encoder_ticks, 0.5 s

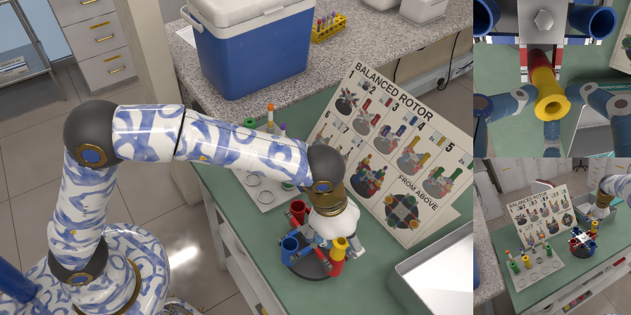R joints 37 20 -18 93 8 53 -6, 391 -408 1057, 17 -21 -96, 61 -75 27, 33, tips 0 -25 146, 21 11 146, -21 12 146. Torso joints 522. Camera 8 -484 1741, 50 43 -76, 59 -81 -7
2468,2275,1844,3105,2142,2648,1977,33,0,-25,146,21,11,146,-21,12,146,522

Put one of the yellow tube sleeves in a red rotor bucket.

2474,2303,1851,3156,2158,2570,1963,17,0,-18,143,14,7,144,-15,9,144,522
